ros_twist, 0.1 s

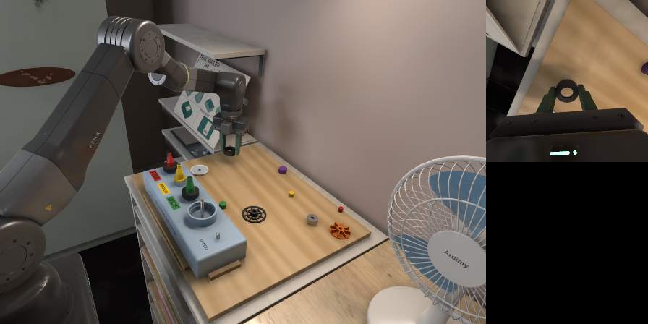R 679 311 946, 0 0 -100, 59 -81 0, 43. Base. Camera 200 -486 1464, 48 71 -52, 85 -53 5

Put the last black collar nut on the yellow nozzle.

twist: {linear: {x: -0.204, y: -0.113, z: 0.115}, angular: {x: 0.02, y: -0.02, z: 1.08}}
gripper: {position: 0.032}
cmd_vel: {linear: {x: 0.000, y: 0.000}, angular: {z: 0.00}}
